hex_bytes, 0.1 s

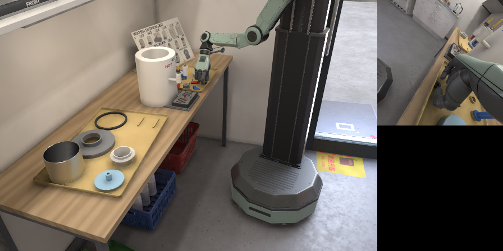R 64 872 1783, -1 100 -3, -35 -3 -94, 17, tips 22 31 129, 23 81 131, 8 53 89, -13 48 79. Base. Camera 1683, -2 55 83, 100 4 0

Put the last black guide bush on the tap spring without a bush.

809800828800800800D94800800800800800800800800800800800800800800800
